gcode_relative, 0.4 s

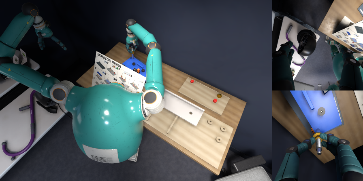R 606 -35 982, 0 0 -100, -47 88 0, 9, tips 0 -13 145, 12 13 145, -12 12 145. L 331 410 1217, -1 -1 -100, 0 -100 1, 126, tips 0 75 145, 12 -74 147, -12 -74 147. Base. Camera -335 -225 1876, 53 10 -84, 14 -99 -3

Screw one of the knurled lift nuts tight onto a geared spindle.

T1 G91 G1 X-0.6 Y0.1 Z-0.5 A-0.2 B0.0 C-10.6 S0.0
T1 M100 (thumb) 0.0 -1.1 0.2
T1 M100 (index) 0.0 0.9 0.0
T1 M100 (middle) 0.0 1.0 0.0
